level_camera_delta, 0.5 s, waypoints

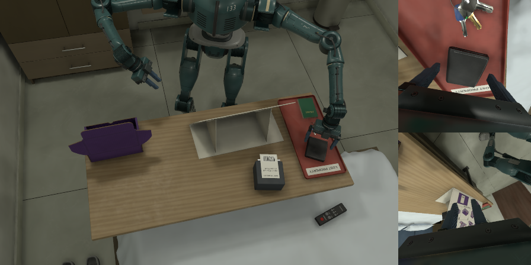R -141 1281 999, 63 77 -10, 23 -7 97, 30. L 613 1436 792, -7 98 -20, 95 0 -32, 110. Base. Camera 2283, 3 86 50, 100 -4 0

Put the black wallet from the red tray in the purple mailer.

R500500500 L499526498500500500500 B500500500
